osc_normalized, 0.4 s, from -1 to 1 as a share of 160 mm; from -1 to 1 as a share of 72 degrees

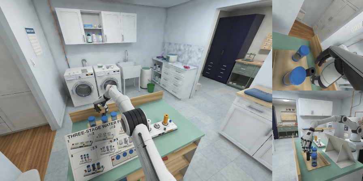R 848 288 1001, 14 -8 -99, 51 86 1, 50, tips 21 31 177, 34 102 178, 9 102 178, -14 57 94, -30 55 84. Base. Camera 32 139 1644, 86 -18 -48, -20 -98 0

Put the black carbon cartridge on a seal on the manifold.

[-0.004, -0.010, -0.201, 0.000, 0.000, 0.000, 0.27, 0.000, 0.000, 0.000, 0.000, 0.000, 0.000, 0.000, 0.000, 0.000, 0.000, 0.000, 0.000, 0.000, 0.000, 0.000, 0.000, 0.000, 0.000]
